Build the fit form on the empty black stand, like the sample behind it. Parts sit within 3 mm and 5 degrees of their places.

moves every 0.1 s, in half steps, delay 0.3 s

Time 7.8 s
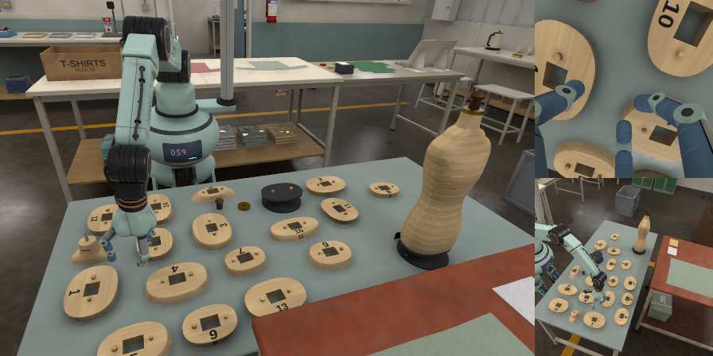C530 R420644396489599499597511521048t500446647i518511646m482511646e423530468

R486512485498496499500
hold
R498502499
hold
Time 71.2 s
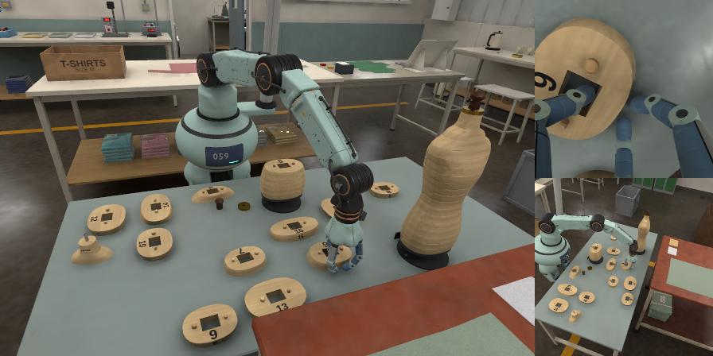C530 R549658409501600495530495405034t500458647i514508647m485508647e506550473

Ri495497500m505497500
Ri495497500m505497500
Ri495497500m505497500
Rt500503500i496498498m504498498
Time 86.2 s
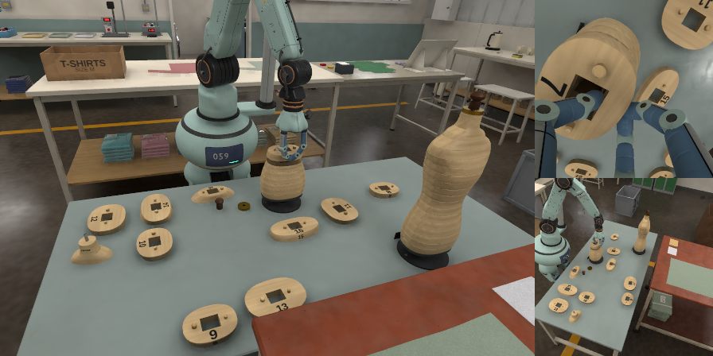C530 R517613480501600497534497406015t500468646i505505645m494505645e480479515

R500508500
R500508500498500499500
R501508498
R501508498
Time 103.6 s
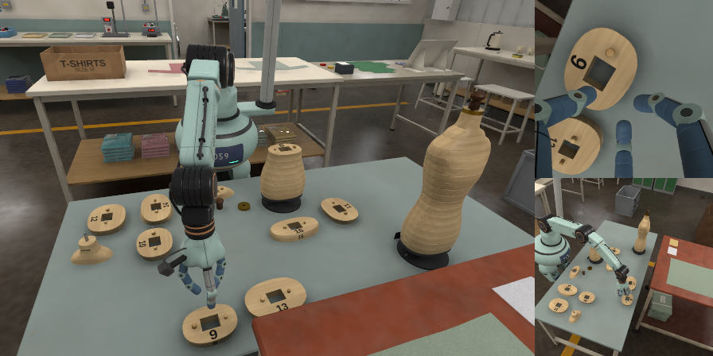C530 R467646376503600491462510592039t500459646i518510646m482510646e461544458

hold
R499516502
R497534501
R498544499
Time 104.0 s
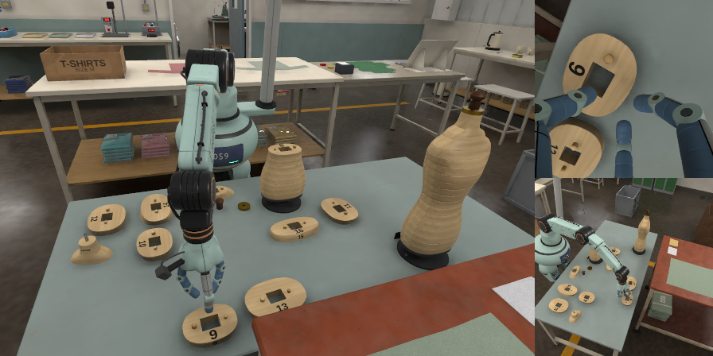C530 R466647374503600491465510593039t500459646i518510646m482510646e461546458

R500542500498500499500
R502532501
R500520500
R500510500
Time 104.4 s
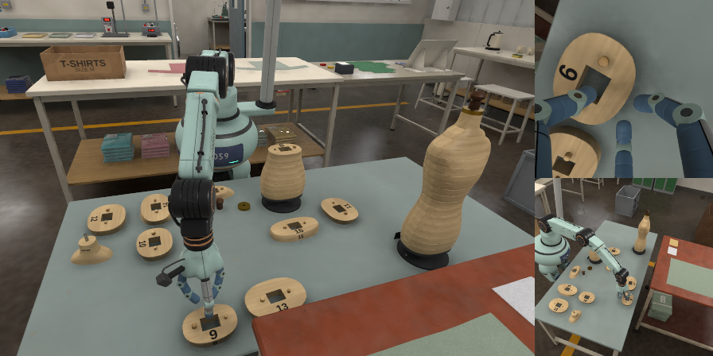C530 R466653374503600491465510593039t500459646i518510646m482510646e461551457

R500504500
hold
hold
Rt500505500i496498500m503498500
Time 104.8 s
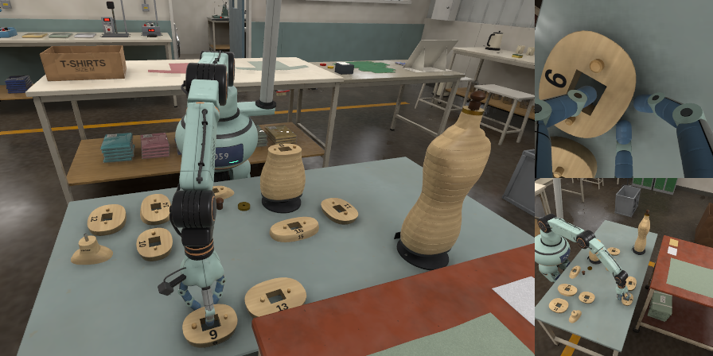C530 R466658375503599490465510593039t500459646i518510646m482510646e461554457

hold
Rt500505500i496497500m504498500
Rt500505500i496497500m504498500
Rt500505500i496497500m504498500
Rt500505500i496498500m504498500
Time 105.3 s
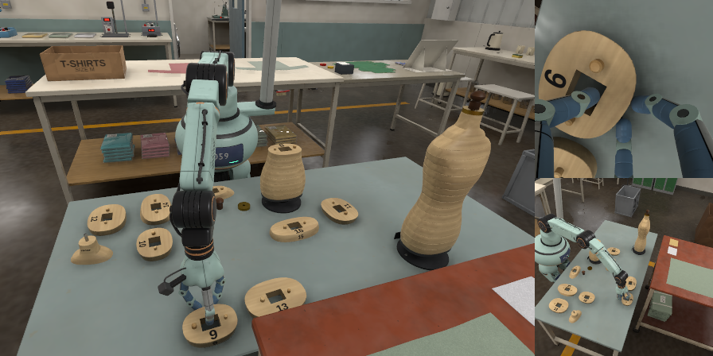C530 R466658375503599490465511593032t500463646i515509647m484509646e461554457

Rt500499500i499500500m504498500
Rt500501500i498498499m501499500
Rt500510497i489492493m509494494
Rt500519493i480487486m518489487
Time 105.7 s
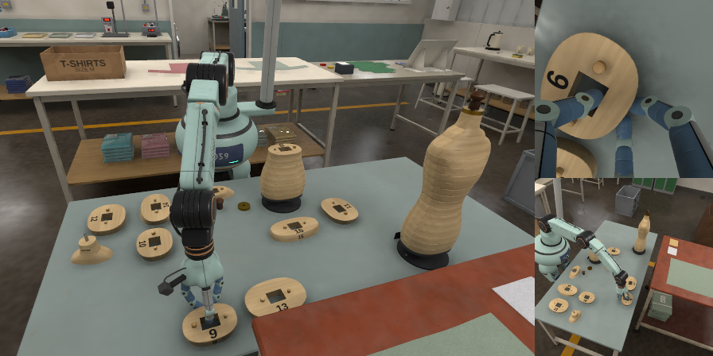C530 R466658374503599490465511593025t500467647i512507647m488507647e461554457

Rt500524490i476485481m522486482
Ri481485485m517487486
Rt500523491i483485486m516486487
hold
R500498500i484484486
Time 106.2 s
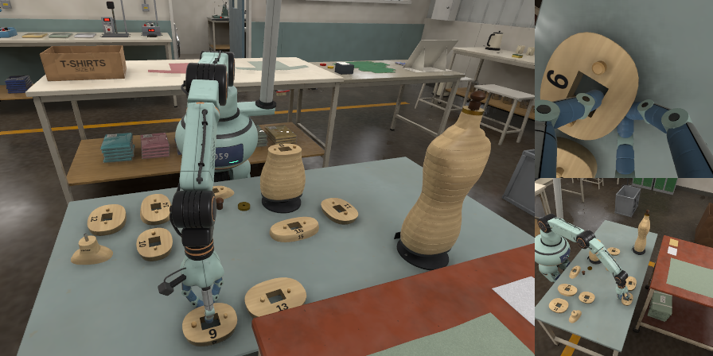C530 R466658375503599490465511593016t500468646i505506644m494506643e461554457

R500488500500498500500
R501476503500494500500
R507456516500486500500i484483486m515485488
R514438531500474500500
R523426548499460502500
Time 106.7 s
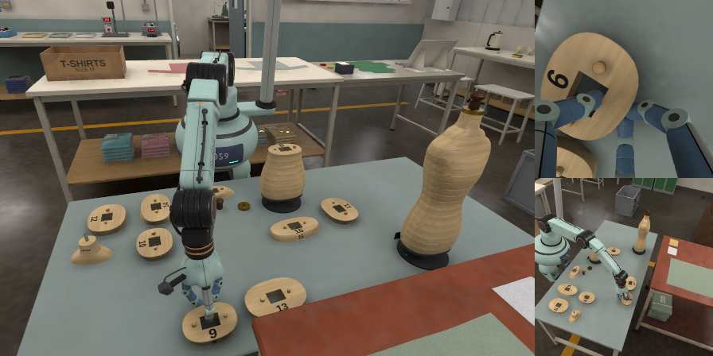C530 R466657375504599490464511593016t500468646i505506644m494506643e461553457

R529424561500450500500
R531430569500444500500i485483487m514485488
R534432573500436500500
R535436574500432500500
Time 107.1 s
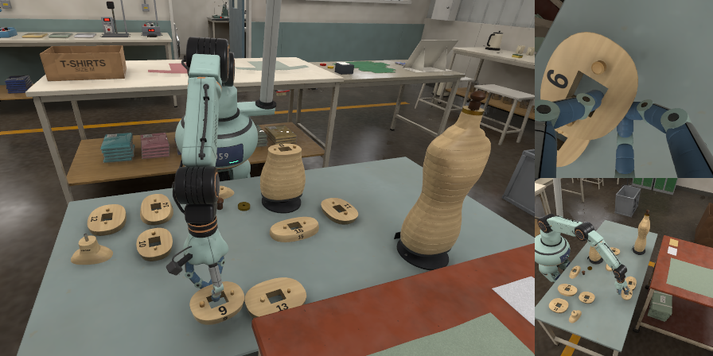C530 R469645381505599490447511584016t500468646i505505644m494505644e462536460

R535442571501432498500
R532448568503430499500i486482486m513485488
R533452566503430499500
R533454566501432498500t500524490i487482487
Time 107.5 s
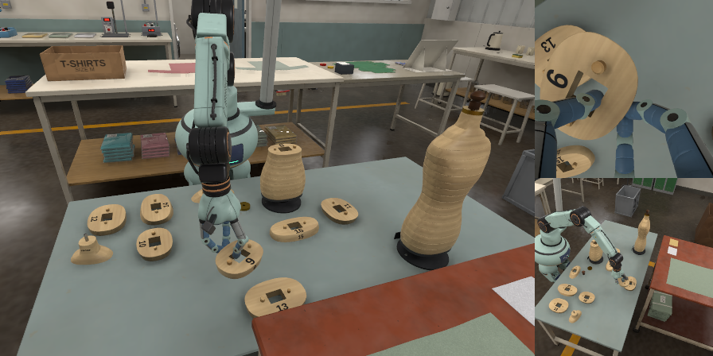C530 R477631396509599493415511552016t500468646i505505644m494505644e465516470

R532456565501432498500
R532460565503432499500
R532460568502430501500i488482487m512485489
R533462566502430501500
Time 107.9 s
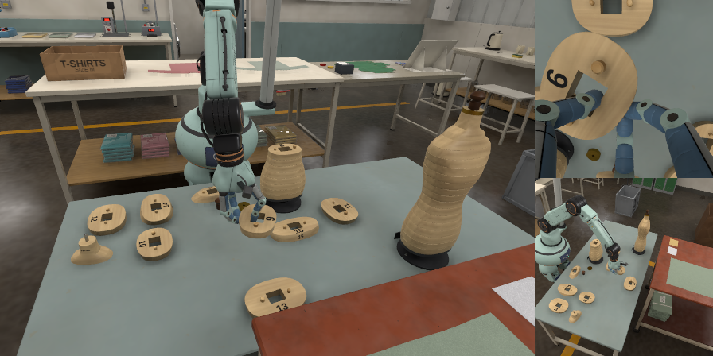C530 R484620411512599499401512503016t500468646i505505644m494505644e467503479

R534462569503430499500
R534466569503432499500
R535466571501430498500i489482488m511485490
R536468572503432499500
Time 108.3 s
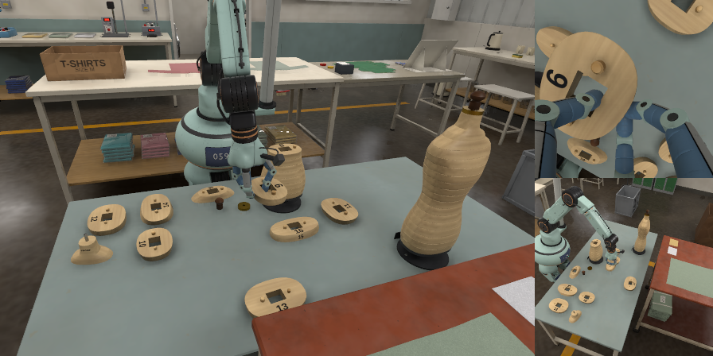C530 R491611426510599505413511453016t500468646i505505644m494505644e470494488

R538470578503432499500
R540472579503432499500
R542472583502432501500i490481489m510485491
R543476588502436501500
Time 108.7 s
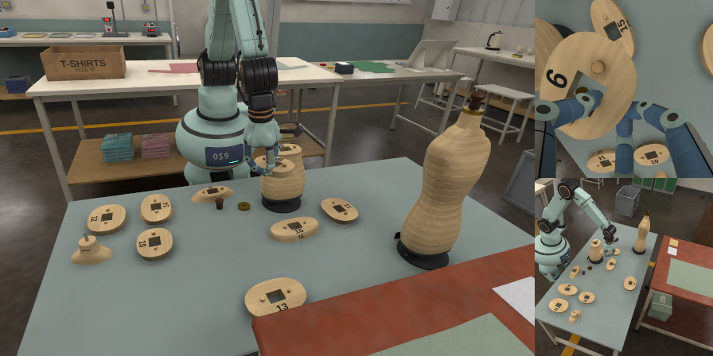C530 R497605439507599510443512419016t500467646i506504644m494504644e472486498

R545480594503440499500
R542490587503450499500
R536500577503458499500i490481489m508485491
R528512558503470499500
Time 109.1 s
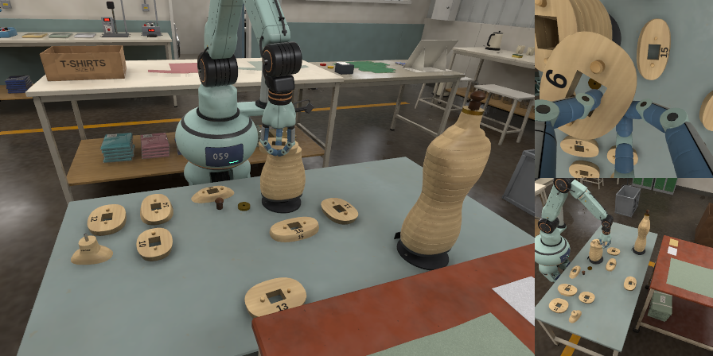C530 R507598460500599513496513401016t500467646i506504645m494504644e474480510

R521522540502480501500
R512522523500488500500
R506518510501494498500
R501510503
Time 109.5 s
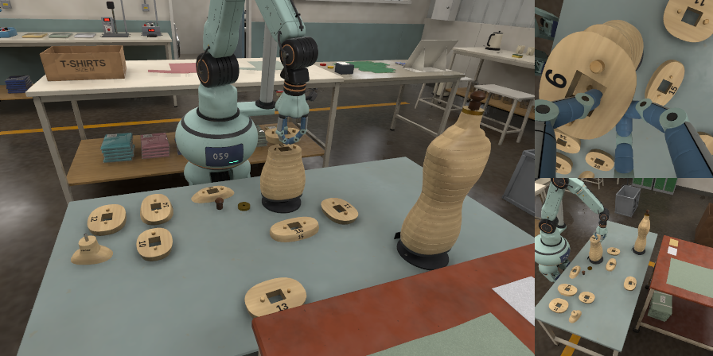C530 R515598476496599513528514405016t500467646i506504645m494504644e476477517

Rt500526489i491482489m507484491
R500500500500500500500
hold
hold
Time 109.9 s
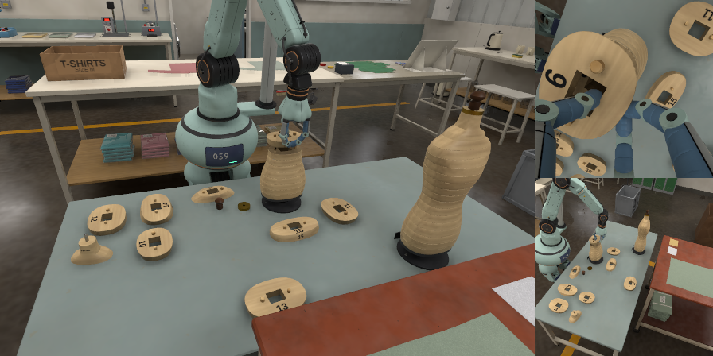C530 R517602479495599513534514407016t500467646i506504645m494504644e478478516

R501502498
R504506498
R505508496
R502510497
R501510498499500502500
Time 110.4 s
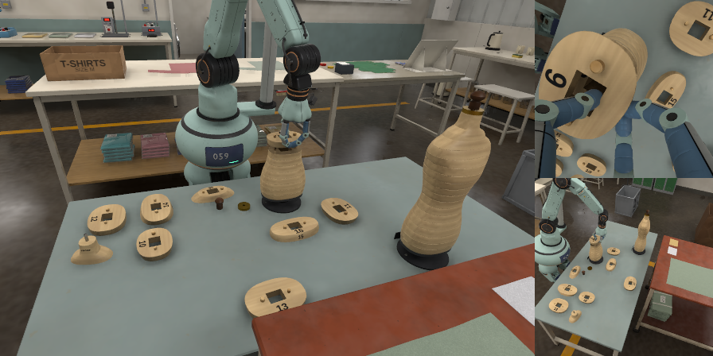C530 R517602479495599513534514407016t500467646i506504645m494504644e478478516

R500508500
R500508500
R500508500
R500508500
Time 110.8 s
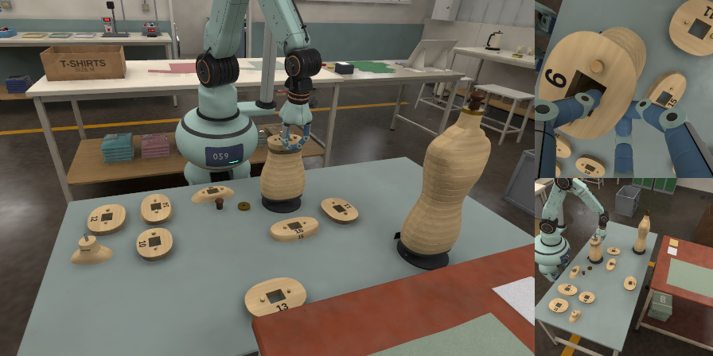C530 R518604479494599512534514407016t500467646i506504645m494504644e479479515

R500508500
R501508498500502500500
R501508498
hold
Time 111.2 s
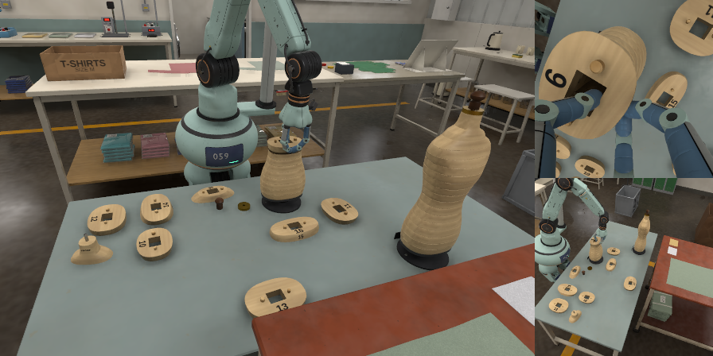C530 R518606479494599512534514407016t500467646i506504645m494504644e480480514

R498502499
Rt500527488i492483490m507485492
R500500500
Rt500505498i504500500m495502500
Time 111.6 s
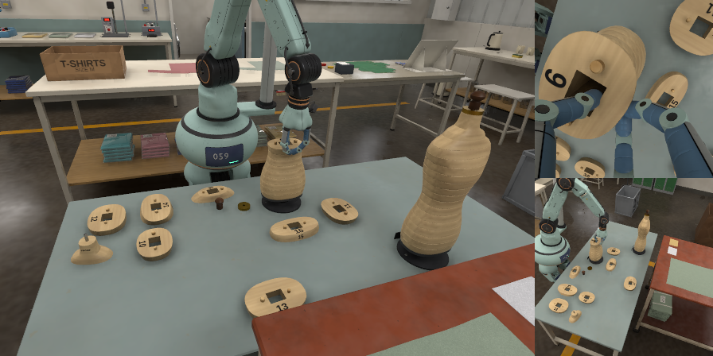C530 R518607479494599512533514407016t500467646i506504645m494504644e481481513

Rt500485500i506503500m494503500
Rt500485500
Rt500484500i506502500m494503500
Rt500496500i507504501m493504501
Rt500503500i507505502m493504502
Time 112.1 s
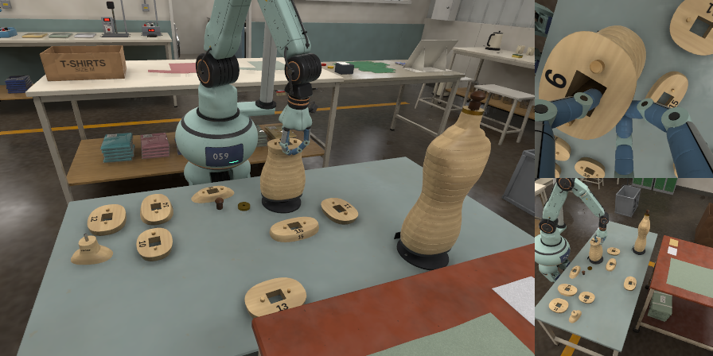C530 R518608478494599512533514407021t500464646i508505644m491505644e481481513

Rt500506500i505503502m496503502
Rt500505500
hold
hold
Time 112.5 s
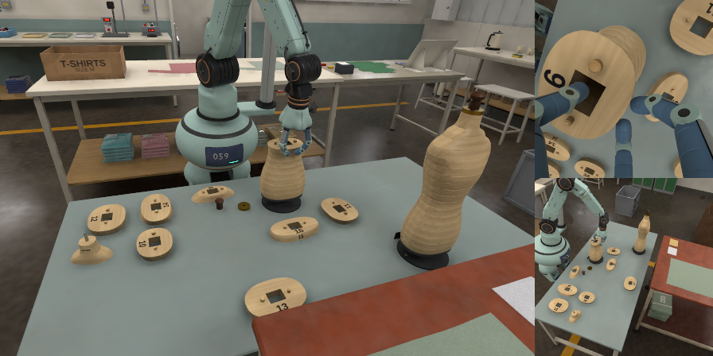C530 R518608478494599512533514407040t500451646i515508645m484509644e481481513

hold
R500488500
R498476499
R493464496500496500500
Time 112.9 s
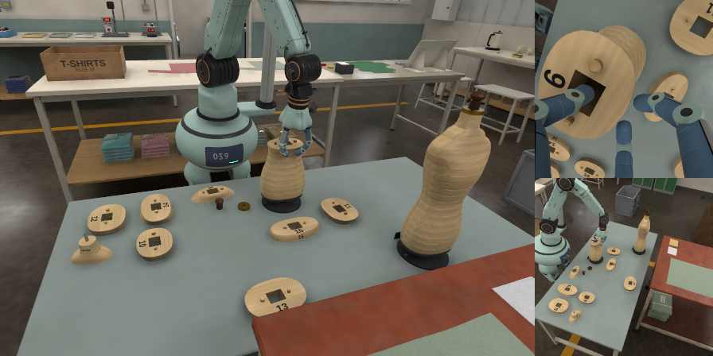C530 R518607478494599512533514407041t500457646i518510646m482511646e481481513

R483460490500492500500
R459466476500484500500
R435482464500478500500
R420498455500470500500
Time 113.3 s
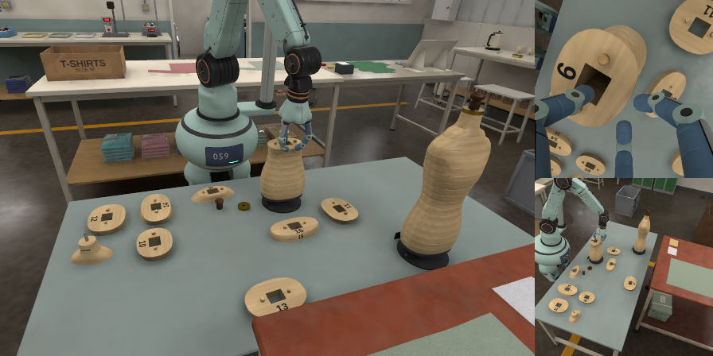C530 R517602478494599512535514407041t500457646i518510646m482511646e479479515

R411512450500462500500
R409524449500456500500
R409532449499452502500
R409540449499450502500
